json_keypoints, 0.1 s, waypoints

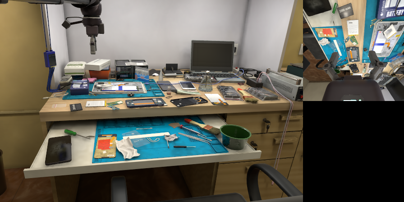R 259 812 291, 0 0 -100, 0 100 0, 70. Camera 325 -67 429, 17 92 -36, 98 -17 3
{"arm": {"points": [258.6, 812.1, 411.1, 258.7, 767.3, 291.0, 258.7, 857.2, 291.1]}}

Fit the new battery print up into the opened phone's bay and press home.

{"arm": {"points": [258.5, 812.1, 383.3, 258.6, 767.3, 263.3, 258.7, 857.2, 263.4]}}
